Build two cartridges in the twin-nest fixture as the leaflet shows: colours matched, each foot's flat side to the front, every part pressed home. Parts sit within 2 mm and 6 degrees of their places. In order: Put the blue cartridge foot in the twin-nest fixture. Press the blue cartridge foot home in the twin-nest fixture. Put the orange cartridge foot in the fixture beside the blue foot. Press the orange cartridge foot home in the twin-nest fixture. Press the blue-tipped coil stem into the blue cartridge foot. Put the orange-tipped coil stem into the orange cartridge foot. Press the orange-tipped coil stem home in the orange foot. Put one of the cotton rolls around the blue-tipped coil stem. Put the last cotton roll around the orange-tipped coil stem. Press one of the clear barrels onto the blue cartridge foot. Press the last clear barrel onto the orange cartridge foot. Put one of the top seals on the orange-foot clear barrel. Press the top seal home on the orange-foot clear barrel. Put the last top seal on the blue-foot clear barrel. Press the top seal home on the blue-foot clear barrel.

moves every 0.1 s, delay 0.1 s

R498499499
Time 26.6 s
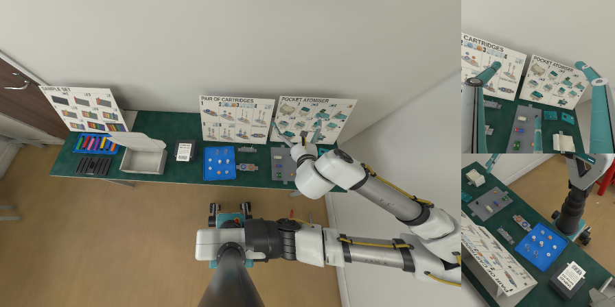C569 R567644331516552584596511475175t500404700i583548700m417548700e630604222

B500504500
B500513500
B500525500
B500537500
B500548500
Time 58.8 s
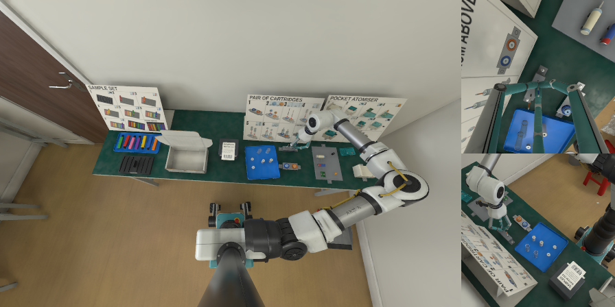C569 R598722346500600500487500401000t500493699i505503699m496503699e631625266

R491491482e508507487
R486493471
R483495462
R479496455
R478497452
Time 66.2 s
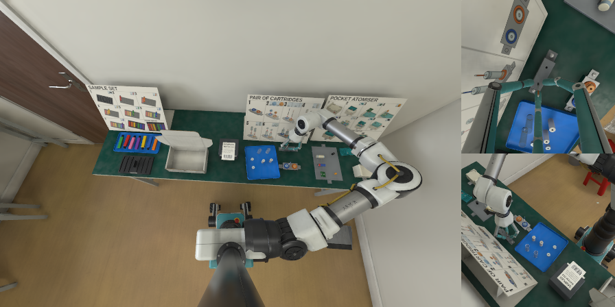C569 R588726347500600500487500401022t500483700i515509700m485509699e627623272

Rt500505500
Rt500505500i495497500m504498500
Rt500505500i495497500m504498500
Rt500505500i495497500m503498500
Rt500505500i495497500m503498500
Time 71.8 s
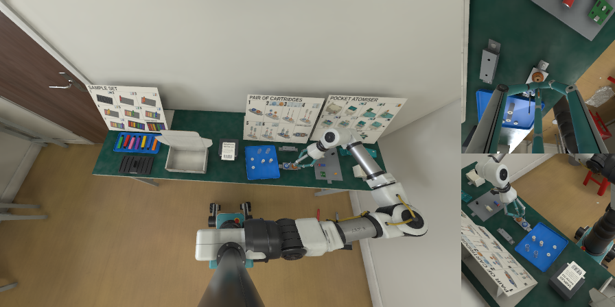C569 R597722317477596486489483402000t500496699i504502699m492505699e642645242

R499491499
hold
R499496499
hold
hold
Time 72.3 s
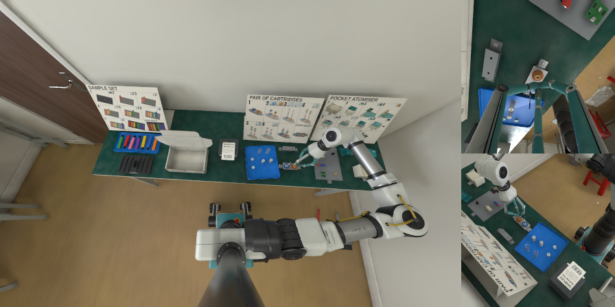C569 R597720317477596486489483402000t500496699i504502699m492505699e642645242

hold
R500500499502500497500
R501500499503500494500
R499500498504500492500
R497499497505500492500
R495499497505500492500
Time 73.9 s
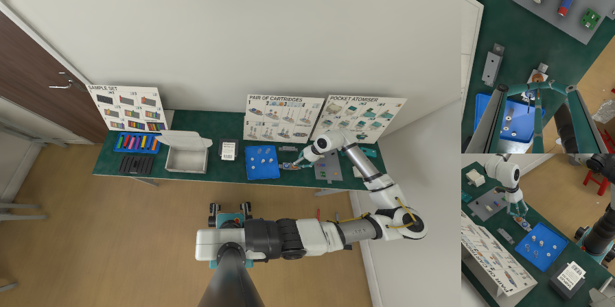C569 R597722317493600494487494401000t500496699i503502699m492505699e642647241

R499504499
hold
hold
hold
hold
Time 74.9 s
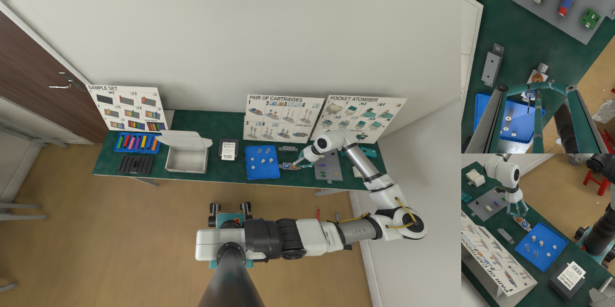C569 R597722316493600494487493401000t500497699i503502699m492505699e642647241

R499496499
hold
hold
R499497500498500503500
R499497500496500505500
R500497501495500507500
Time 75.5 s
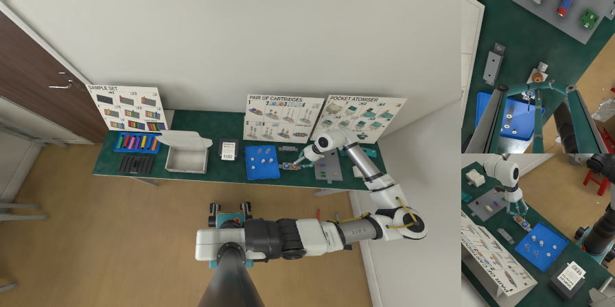C569 R597720317491599493487492401000t500497699i503502699m492505699e642646241

R501499501495500507500
R501499501496500505500
R500500500
R499500499
R499501498
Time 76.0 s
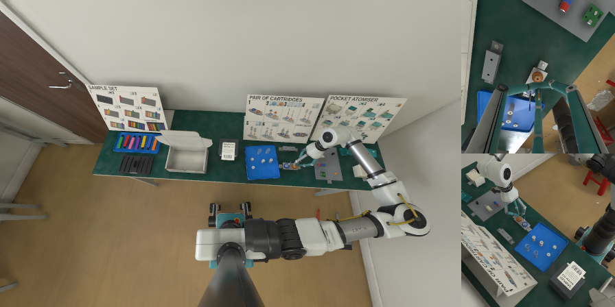C569 R597720317483598487488485402000t500497699i503502699m492505699e642643243

R499502499
R499503499
R499504499
R499503499
R499503499
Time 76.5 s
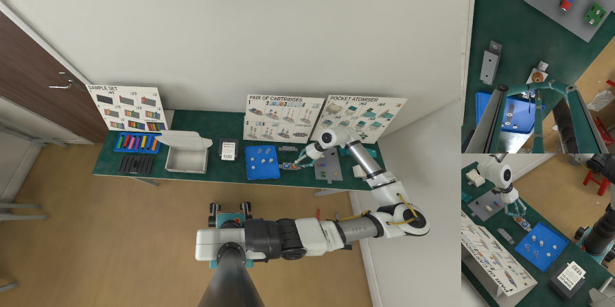C569 R597722317483598487488485402000t500497699i503502699m492505699e642643243

R499502499
hold
hold
R499502499
R499503499
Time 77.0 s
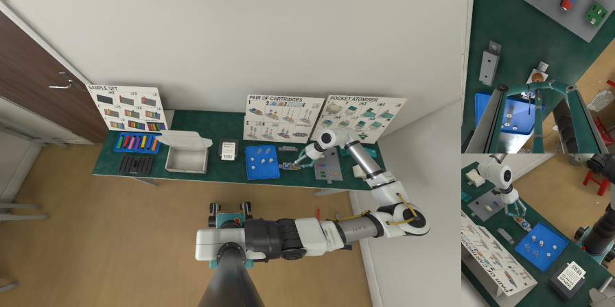C569 R597723317483598487488485402000t500497699i503502699m492505699e642643243

R499505499
R499505498i495500499m507495498
R499505498
R499503498
R499503499
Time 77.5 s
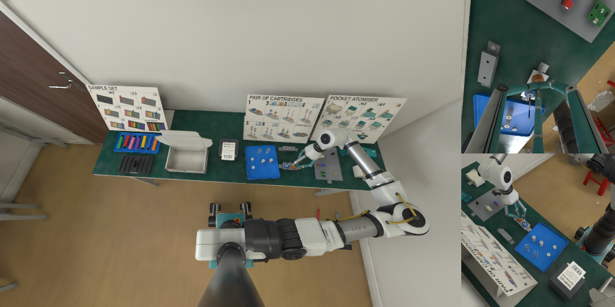C569 R597724317483598487488485402000t500496699i504503700m491505699e642644243

R499502499
hold
hold
R499494498
R499488498
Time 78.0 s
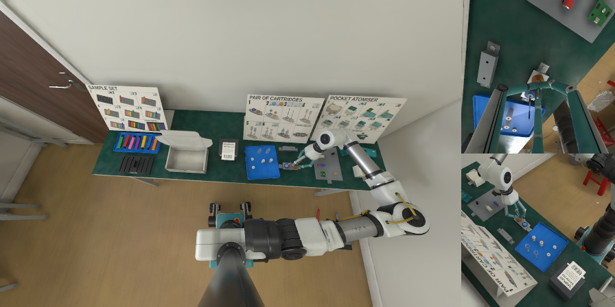C569 R597725317483598487488485402000t500496699i504503700m491505699e642644244

R499485499
R499487499
R499492499
R499496499i494498498m508497498
hold
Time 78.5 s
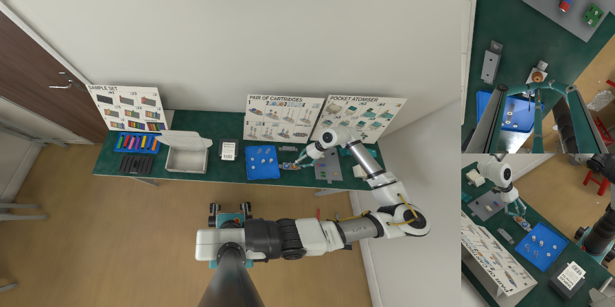C569 R597721317483598487488485402000t500496699i504503700m491505699e642643243

hold
hold
R499498498499500504500
R499498498497500507500
R500499499495500509500
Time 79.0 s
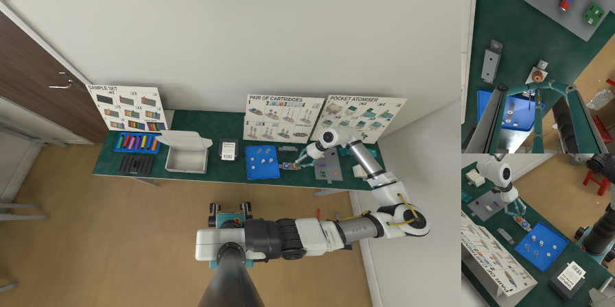C569 R597720317481597486489484402000t500496699i504503700m491505700e642643243

R502499501495500509500
R501500501
hold
R499500499
R499500499
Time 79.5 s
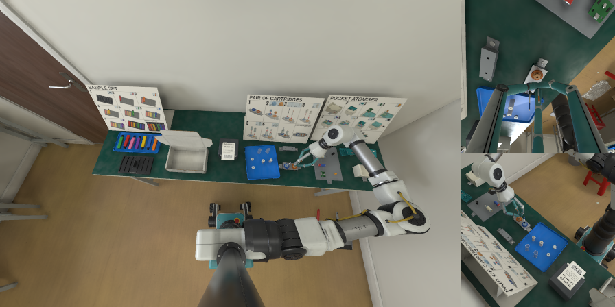C569 R597720317472594481490478403000t500496699i504503700m491505700e641643244

R499502499
R499503499
R499503499
R499503499
R499503499
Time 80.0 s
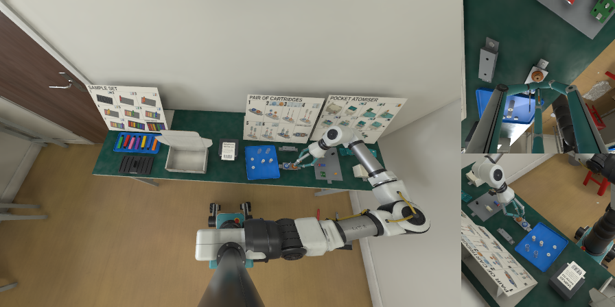C569 R597722317472594481490478403000t500496699i504503700m491505700e641643244

R499503498
hold
hold
hold
R499496499e501504500
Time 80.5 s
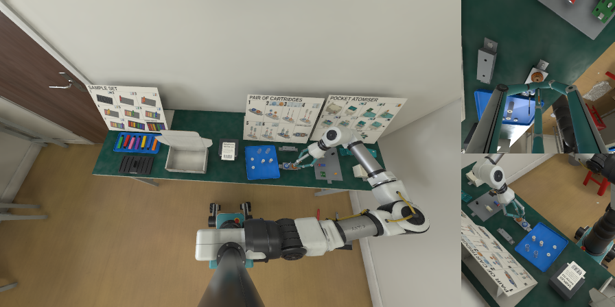C569 R597723317472594481490478403000t500496699i504503700m491505700e641643244

R499494499
R499492499
R499491499
hold
hold
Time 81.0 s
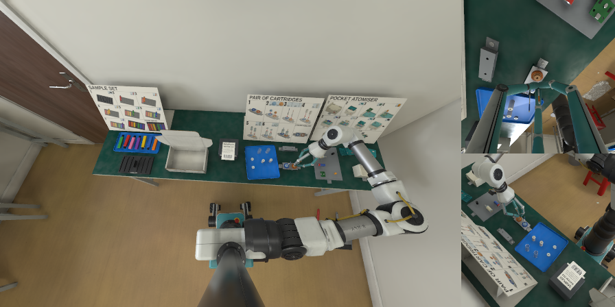C569 R597721317472594481490478403000t500496699i504503700m491505700e641644244

R499498499
hold
hold
R499499499498500503500
R499500499497500507500
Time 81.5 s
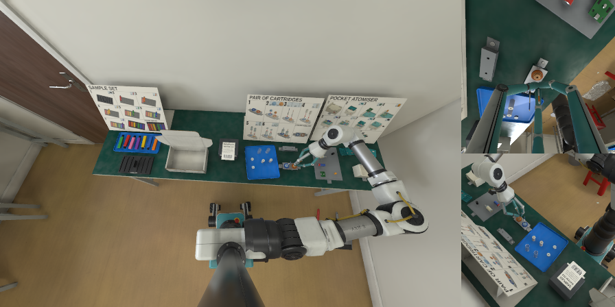C569 R597721317472594481490478403000t500496699i504503700m491505700e641644244

R500501499495501509500
R501501500496501509500
R501500500497500506500
R500500500
R499500499
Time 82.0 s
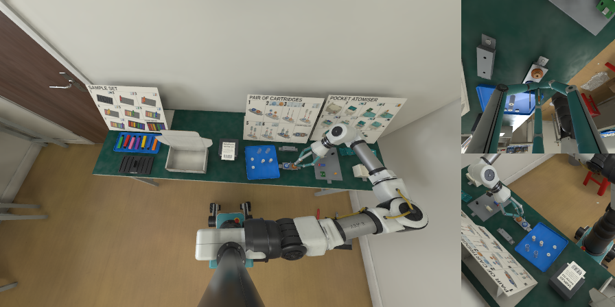C569 R597721317461589476493471405000t500496699i504503700m491505700e641643246

R499501499
R499502499
R499503499
R499503499
R499503498
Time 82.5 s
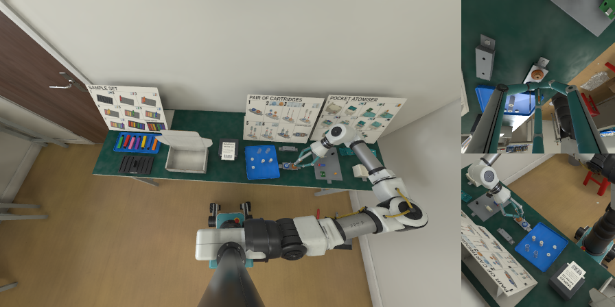C569 R597723317461589476493471405000t500496699i504503700m491505700e641643247

R499503498
R499502498
R499501499
hold
hold
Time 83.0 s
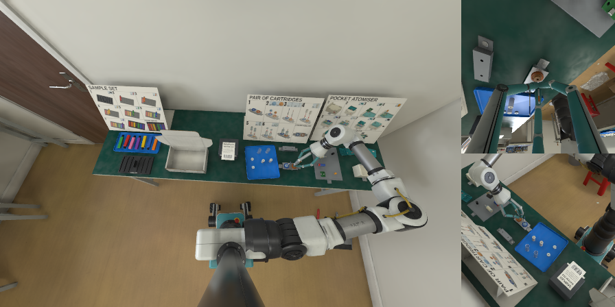C569 R597724317461589476493471405000t500496699i504503700m491505700e641643247

hold
R499496499
R499493499
R499491499
R499491498
hold
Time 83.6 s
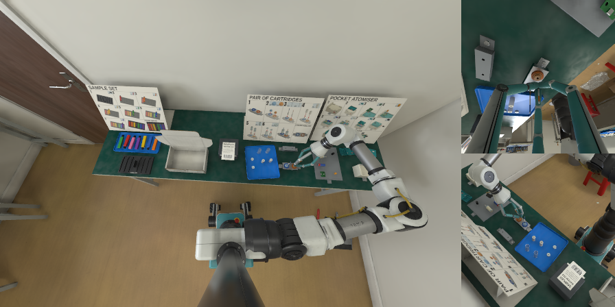C569 R597723317461589476493471405000t500496699i504503700m491505700e641643247

R499496499
hold
hold
hold
R499498498502500497500
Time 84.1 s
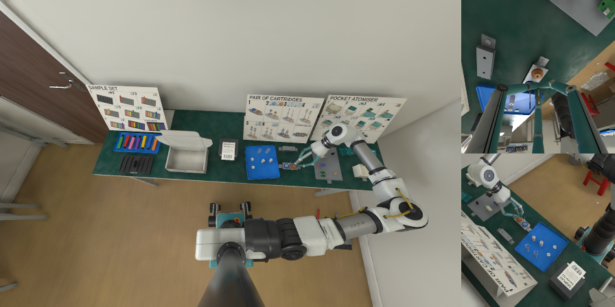C569 R597722317461589476493471405000t500496699i504503700m491505700e641642247

R498498498504500493500
R497498497507500488500
R497498497508500485500
R497499497509500484500
R497499497509500484500
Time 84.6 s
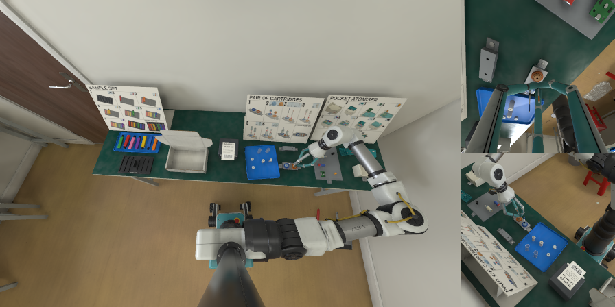C569 R597722317474595484490480403000t500496699i504503700m491505700e641644244

R496500498509500485500
R497500498508500486500
R497501498507500489500
R498501498505500492500
hold
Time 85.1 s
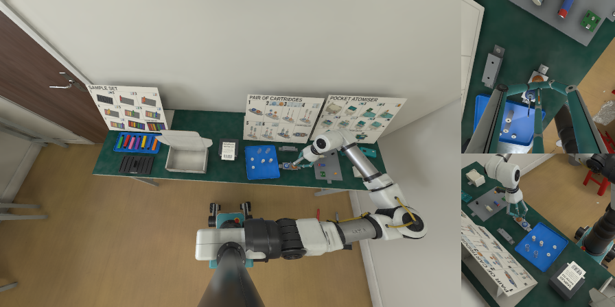C569 R598723317495600496487495401000t500496699i504503700m491505700e642647241

hold
hold
R498500499
R498501499
R498502499
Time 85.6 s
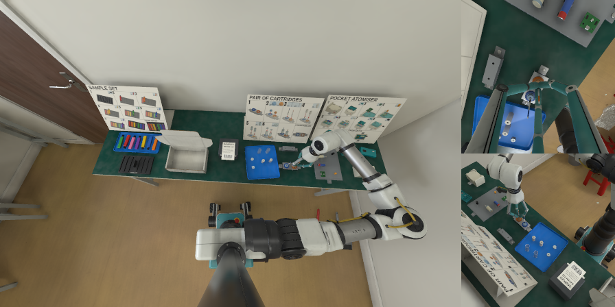C569 R598723317497600497487497401000t500496699i504503700m491505700e642647241

R499503499
R499503499
R499502499
R499502500
hold
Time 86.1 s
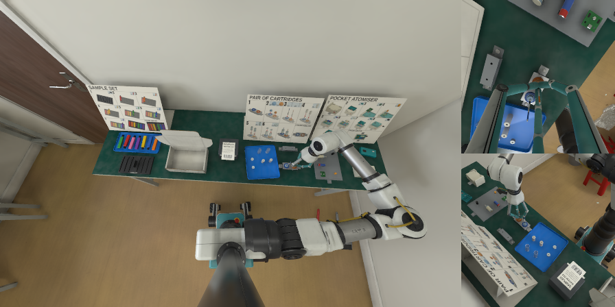C569 R598725317497600497487497401000t500496699i504503700m491505700e642647241

hold
R499499499
hold
hold
R499500499t500505499i490497496m512493495
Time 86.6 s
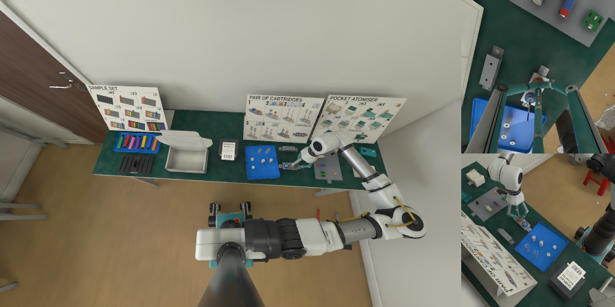C569 R598726317497600497487497401000t500496699i504503700m491505700e642647241

Rt500506498i489497495m513492494
hold
R499500499
R499501499m513494495
R499502499
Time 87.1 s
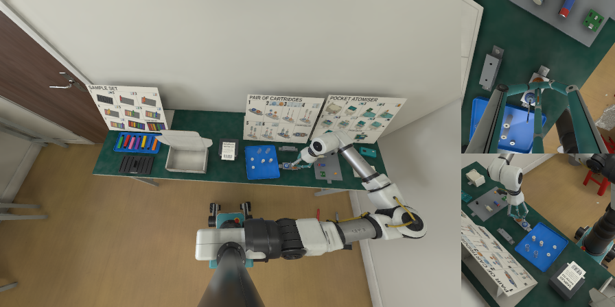C569 R598726317497600497487497401000t500496699i503503699m492505699e642647241

R499503499t499506498i488496496m514493494
R499503499t499507497i487496495m515492493
R499503499t499508497i485495494m516491493
Rt499508497
Rt499508497
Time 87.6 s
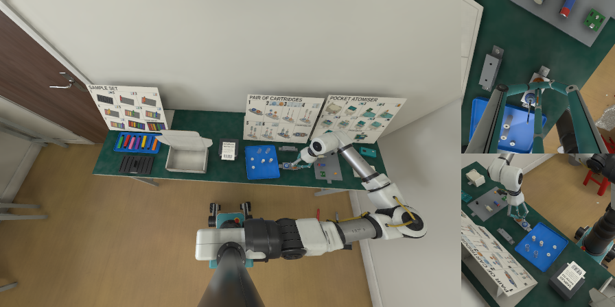C569 R598726318497600498487497401000t500497699i503502699m492505699e642647242

Rt499508497
hold
hold
R500503498
hold
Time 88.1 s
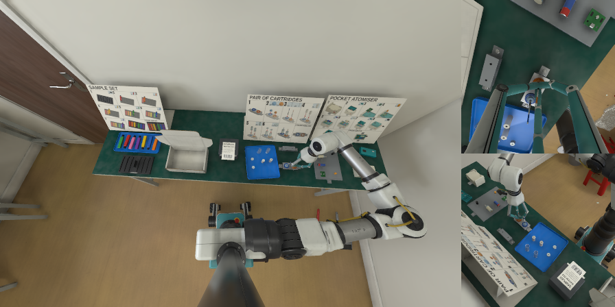C569 R598726318497600498487497401000t500496699i503503699m492505699e642647242

R500504498
Rt500509497i486495495m517492494
hold
Rm517493493
hold
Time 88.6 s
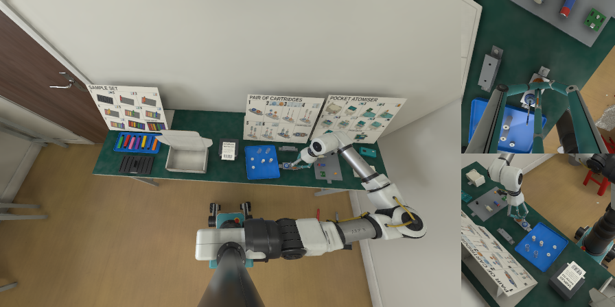C569 R598727318497600498487497401000t500497699i503503699m491505699e642647241

hold
R499500498501500498500t500504499i493497498m509496497
R499499498502500497500t500499500i499500500m500499500
R499498498502500497500i501501500m499500500
Rt500498500i501501500m499501500
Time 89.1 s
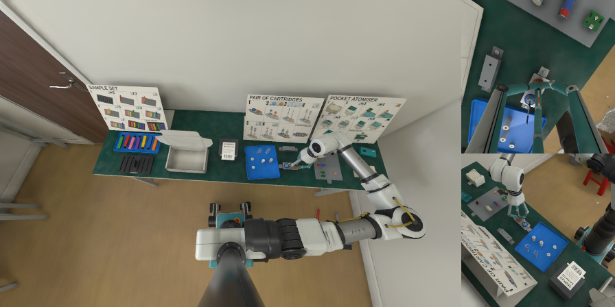C569 R598727317499600499487499401001t500496699i504504699m490505699e643647241

R497495498t500498500i502502500m499501500
R495490497t500497500i502502500m498501500
R495480498t500493500i506503500m496503500
R497471499i506502500m497502500
R498463499t500495501m500501500
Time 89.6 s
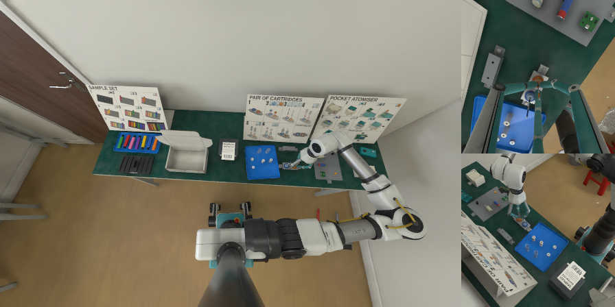C569 R597723317500600500487500401012t500490699i508507699m486508700e642647241

R499461499i502500500m502499500
R499469499
R499480499m501499500
R499490499
hold
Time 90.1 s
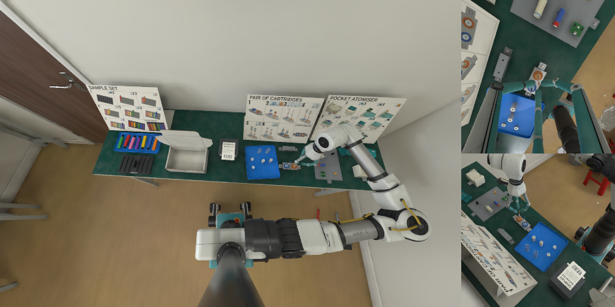C569 R597710317500600500487500401015t500486700i512507699m488507699e642644241

hold
hold
hold
R498500497501500500500t500506500i496497500m504497500
R496500495
Rt500506500i496497500m504497500
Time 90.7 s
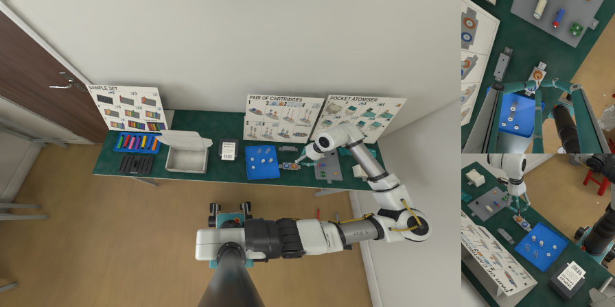C569 R597709316500600500487500401009t500490700i510506700m490506700e642644241

R498500497t500506500i496497500m505498500
Ri496498500m504498500
R499500499i495498500m505498500
R499501499t500505498i495497498m505497498
Rt500507497i493496497m507496497
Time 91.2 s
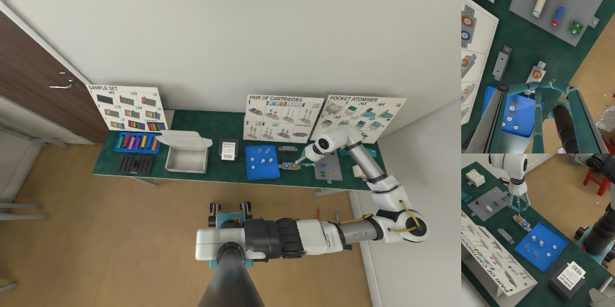C569 R596710316500600500487500401000t500495700i506504700m494504700e642646240

R499502499
R499503500t500506498
R500504501
R501504502
R501505502t500508497i492494496m508494496
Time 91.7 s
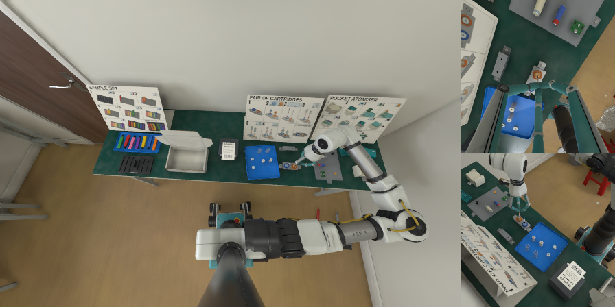C569 R597711316500600500487500401000t500497699i503503699m497503699e642646240

R501507502m508494497
hold
hold
Ri493495498m508495497
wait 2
R500500499t500504499i496498499m504498499
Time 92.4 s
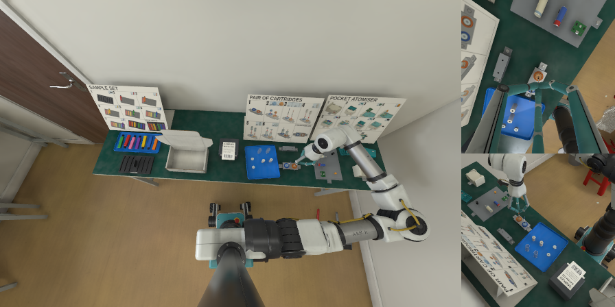C569 R598712318500600501487501401000t500497699i503503698m497502698e643645241

R499494499t500499500i499500500m500500501
R496489500500499500500i500501500m499500500
R490485501500498500500t500495500i503502500m497501500e499491504
R477485504500497500500t500490500i508504500m492504500e495477513
R465489507500496500500t500486500i513507500m488507500e490463521
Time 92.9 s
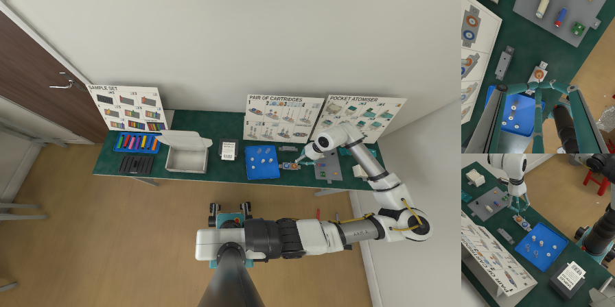C569 R595708317500600500488500401001t500493700i506504699m494504699e642643241

R453497511500495500500t500488500i512506501m489506501e484454531
R445506512500495500500i507503501e479454538
R443517513500495501500e475462544
R446524512500495501500e474473545
R455528510501496501500
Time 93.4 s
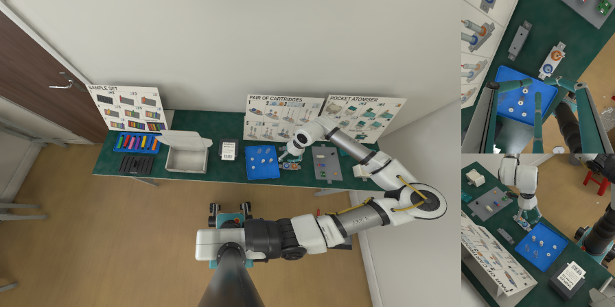C569 R574710323501600500496500400029t500479700i519510700m482510700e634622257

R466527507501496501500
R477522505501497501500
R486516502501497501500
R493508501
hold
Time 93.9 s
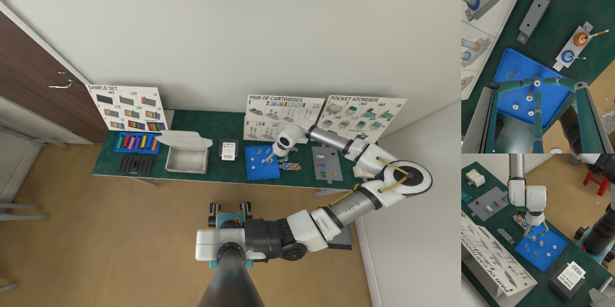C569 R562721325501600500501500400030t500479700i519510700m482510700e625616271

hold
R499499499
hold
R499500499
R499503499
R499507499
R498512499
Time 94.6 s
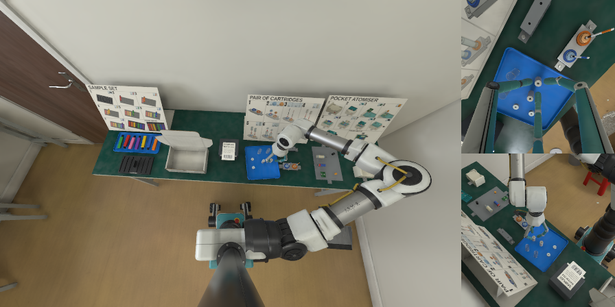C569 R562722325500600500502500400030t500479700i519510700m482510700e625616272

R498514499
R499512499500500500500
R499509499
hold
hold
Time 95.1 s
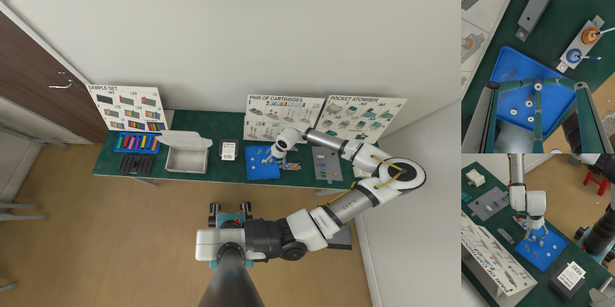C569 R561727325500600500502500400030t500479700i519510700m482510700e624618274

hold
R500499499t500503500i497499500m503498500
R500500499500500501500t500505500i495497500m505497500
Rt500505500i495497500m505497500
R500499499t500505500i495497500m505497500
R499498499t500505500i495497500m505497500
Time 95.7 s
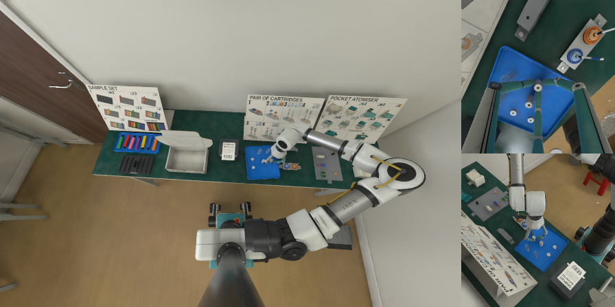C569 R561728325499600500502500400020t500484700i514508700m486508700e624618274

R499497499t500505500i495497500m505497500
R499495499t500503499i496498498m504498498
R499490499t500506497i491495495m510495495
R502483498t500507497i490494495m510494495
R506476497
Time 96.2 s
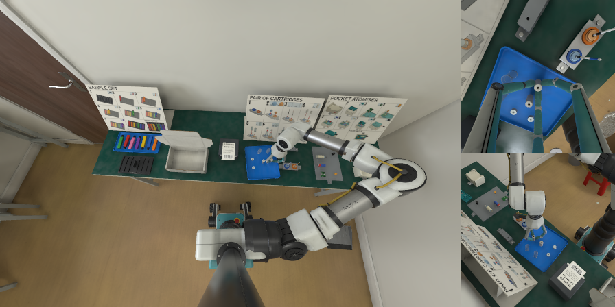C569 R561727325499600500502500400014t500487700i512506700m489507700e624618273

R514468494i491496497m508494497e515503475
R524462490e520509466
R534460486e525518458
R541462484499500499500e527525455
R540468485
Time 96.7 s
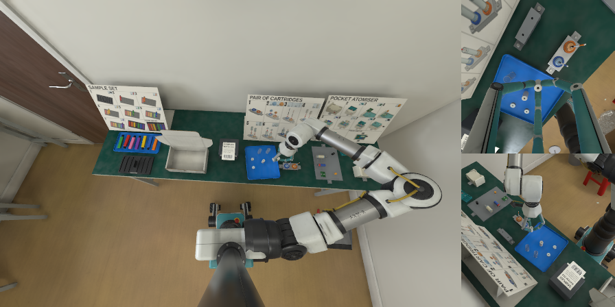C569 R570713323499600500502500400013t500487699i511506699m489506699e632620261

R535476487
R526487490
R517495492
R508498495
R502499498
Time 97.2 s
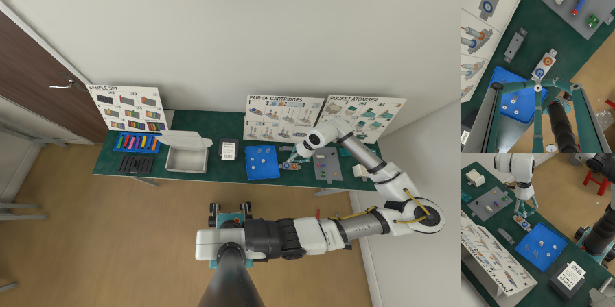C569 R584704318499600500502500400013t500487699i511506699m489506699e639631247

hold
hold
hold
R499501499
R499503499501500500500
